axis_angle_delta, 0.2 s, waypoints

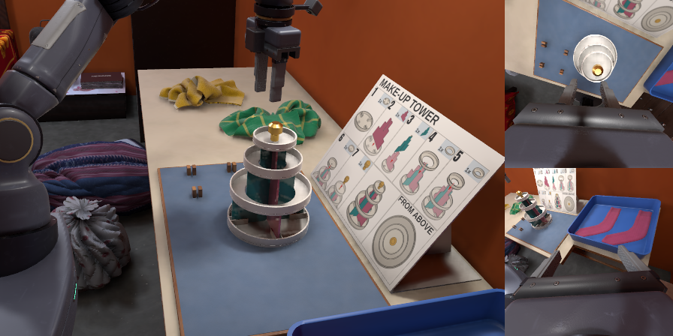R 354 -364 275, 66 54 -52, 58 -81 -11, 110. L 512 283 300, -1 0 -100, 36 -93 -1, 44. Camera 347 -528 600, 15 86 -49, 99 -15 5

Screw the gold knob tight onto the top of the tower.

right position: 0.0 0.0 0.0; rotation: -0.45 -0.86 -0.25 0.1
left position: -3.0 2.6 1.1; rotation: 0.00 0.01 1.00 6.5
